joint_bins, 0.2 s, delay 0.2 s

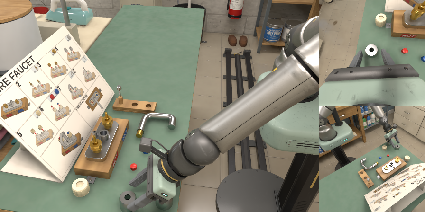R joints -89 55 -44 106 -7 2 66, 468 442 46, 67 12 -74, 18 -98 0, 57. Torso joints 513. Camera 334 832 644, 14 -77 -62, -99 -17 -1

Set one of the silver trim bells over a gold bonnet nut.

131 130 129 125 128 128 128 131 128
